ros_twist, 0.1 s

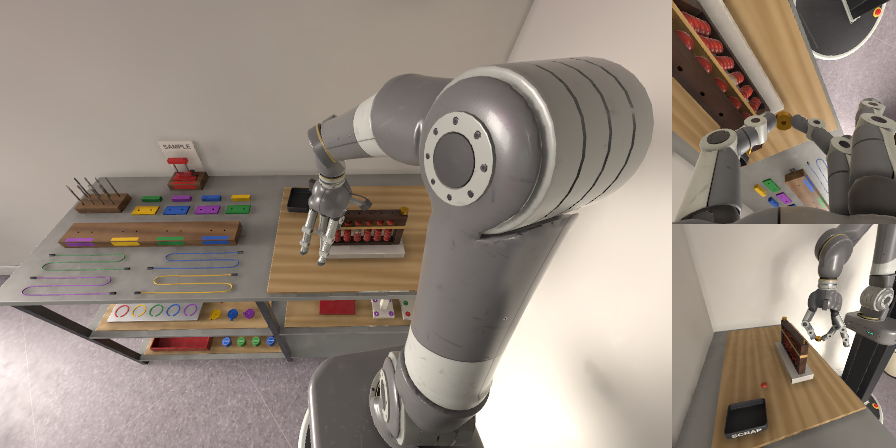R 487 82 202, 0 0 -100, -77 63 0, 19, tips 0 -22 176, 30 105 172, 0 20 177, -30 98 176. Base. Camera 16 145 774, 65 -10 -76, -15 -99 0

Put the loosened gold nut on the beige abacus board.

twist: {linear: {x: -0.092, y: -0.003, z: -0.200}, angular: {x: 0.01, y: 0.01, z: -0.44}}
gripper: {position: 0.004}
thumb: {thumb_x: 0.000, thumb_y: 0.000, thumb_z: 0.000}
index: {index_x: 0.000, index_y: 0.000, index_z: 0.000}
middle: {middle_x: 0.000, middle_y: 0.000, middle_z: 0.000}
ring: {ring_x: 0.000, ring_y: 0.000, ring_z: 0.000}
cmd_vel: {linear: {x: 0.000, y: 0.000}, angular: {z: 0.00}}
